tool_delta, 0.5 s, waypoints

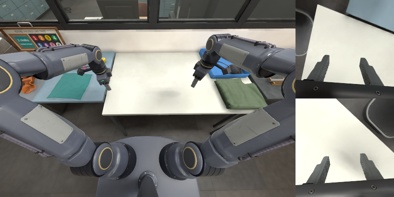R 279 463 402, 0 100 0, -70 0 -72, 60. L -240 501 417, 0 100 9, -27 -8 96, 60. Base. Head 0 58. Camera 1474, 0 85 53, 100 0 0

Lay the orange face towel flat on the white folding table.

R499501500 L501500500500500500500 B508653499
